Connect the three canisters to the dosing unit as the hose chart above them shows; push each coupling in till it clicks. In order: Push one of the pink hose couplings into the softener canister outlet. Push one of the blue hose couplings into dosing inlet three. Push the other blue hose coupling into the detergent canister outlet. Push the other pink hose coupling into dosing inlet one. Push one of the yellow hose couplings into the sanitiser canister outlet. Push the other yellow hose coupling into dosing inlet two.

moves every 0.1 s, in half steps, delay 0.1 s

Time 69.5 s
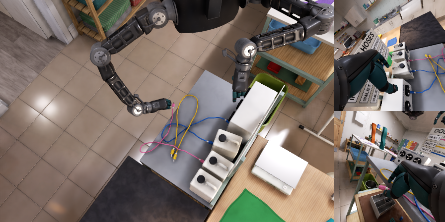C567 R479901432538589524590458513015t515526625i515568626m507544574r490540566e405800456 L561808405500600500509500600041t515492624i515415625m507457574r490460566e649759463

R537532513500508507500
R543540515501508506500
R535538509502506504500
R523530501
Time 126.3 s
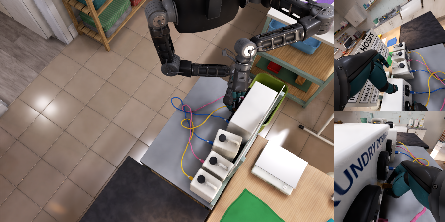C567 R577895420537587466431501428009t511531623i517565625m507545564r490543556e488852470 L561809405500600500509500600041t515492624i515415625m507457574r490460566e649759463

R487476508t504495501i499502500m499500506r500498507
R471454519i499500500m499500506r500499506
R457434529m500500505r500500505
R450424534m500499504e456506501
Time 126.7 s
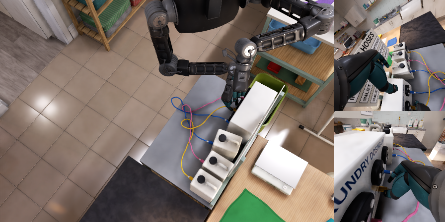C567 R571885424537587466431501428015t515526624i515568625m506544572r490540564e482853471 L561809405500600500509500600041t515492624i515415625m507457574r490460566e649759463

R450420534m500500502e461502498
R454420532e468500500
R461432529e478500500
R470446523
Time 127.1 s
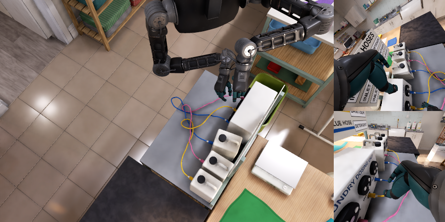C567 R561869431537586466431501427015t515526624i515568625m506544574r490541566e475853471 L561809405500600500509500600041t515492624i515415625m507457574r490460566e649759463

R478460514
R486474510e498502513
R494488506e502504516
hold
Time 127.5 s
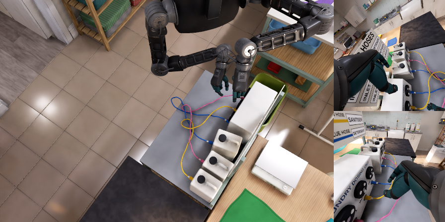C567 R558863433537587466431501427015t515526624i515568625m506544574r490541566e474854473 L561809405500600500509500600041t515492624i515415625m507457574r490460566e649759463

hold
hold
hold
hold
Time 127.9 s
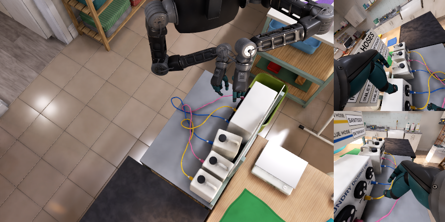C567 R558863433537587466431501428015t515526624i515568625m506544574r490541566e474854473 L561809405500600500509500600041t515492624i515415625m507457574r490460566e649759463

hold
hold
hold
hold
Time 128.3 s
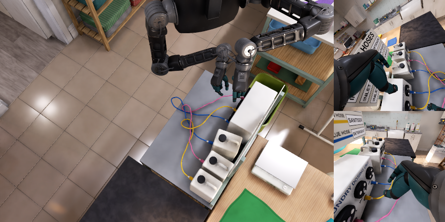C567 R558863433537587466431501428015t515526624i515568625m506544574r490541566e474854473 L561809405500600500509500600041t515492624i515415625m507457574r490460566e649759463

hold
hold
hold
hold
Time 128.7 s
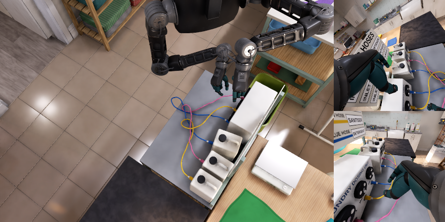C567 R558863433537587466431501428015t515526624i515568625m506544574r490541566e474854473 L561809405500600500509500600041t515492624i515415625m507457574r490460566e649759463

done
